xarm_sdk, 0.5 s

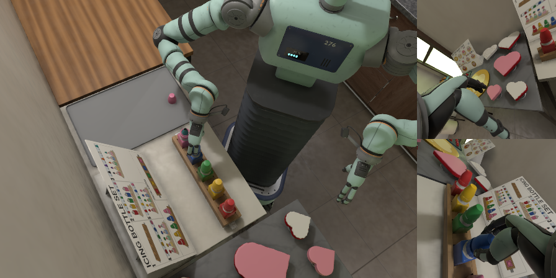R 355 -255 131, 0 1 -100, 100 -1 0, 26, tips 12 19 104, 19 58 105, 3 58 105. L 374 210 245, 0 0 -100, -100 0 0, 81, tips 13 10 103, 18 -89 104, 3 -90 105. Base. Camera 800 -135 1137, -44 -8 -90, -31 95 7
right.set_servo_cartesian([355.4, -255.1, 130.8, 179.8, -0.6, 89.6])
right.set_gripper_position(276)
right.move_thumb(12.5, 19.4, 104.1)
right.move_index(19.3, 58.1, 105.2)
right.move_middle(2.9, 58.4, 105.1)
left.set_servo_cartesian([374.4, 209.6, 244.7, 179.9, 0.0, -89.9])
left.set_gripper_position(850)
left.move_thumb(12.7, 10.3, 103.3)
left.move_index(17.8, -89.1, 104.3)
left.move_middle(3.4, -89.6, 105.2)
base.move(0.0, 0.0, 0.0)

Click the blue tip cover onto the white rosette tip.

right.set_servo_cartesian([355.2, -254.8, 124.6, 179.8, -0.6, 89.6])
right.set_gripper_position(117)
right.move_thumb(15.8, 47.0, 94.0)
right.move_index(16.7, 38.8, 99.1)
right.move_middle(3.5, 49.4, 102.0)
left.set_servo_cartesian([374.1, 209.6, 244.8, 179.9, 0.0, -89.9])
base.move(0.0, -0.1, 0.0)
